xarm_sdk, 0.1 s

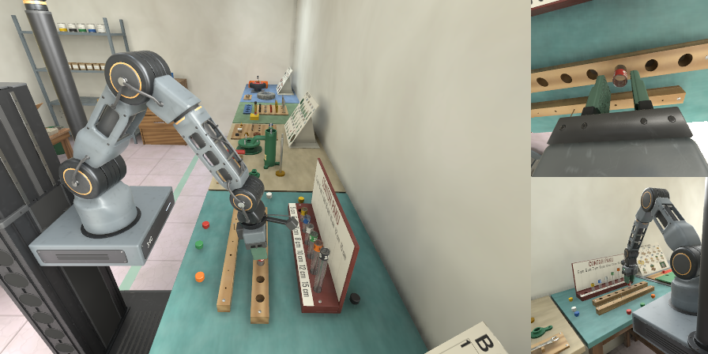R 503 -90 865, 17 0 -98, -1 -100 0, 34. Base. Camera 496 -596 1388, 3 87 -50, 100 -2 2
arm.set_servo_cartesian([503.5, -89.8, 865.0, -179.9, -10.0, -0.7])
arm.set_gripper_position(307)
base.move(0.0, 0.0, 0.0)

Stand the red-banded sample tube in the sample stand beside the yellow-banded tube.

arm.set_servo_cartesian([502.9, -91.1, 845.9, -179.8, -10.1, -0.8])
